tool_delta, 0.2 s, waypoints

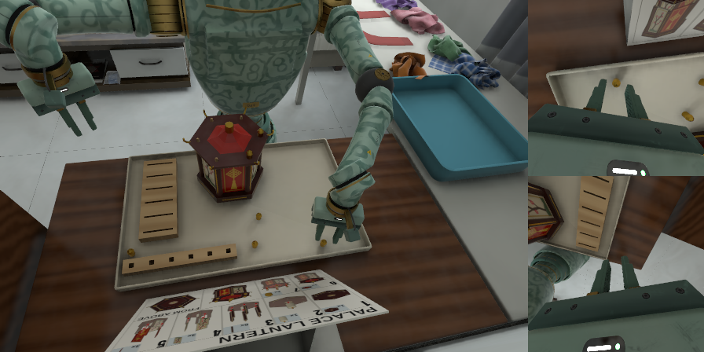R -350 454 444, 1 100 0, -76 0 -65, 20. L 211 672 310, -1 99 -16, -99 1 16, 34. Base. Camera 721, 6 80 59, 100 -7 0

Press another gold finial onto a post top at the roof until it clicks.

R500500500 L500500500 B500500500
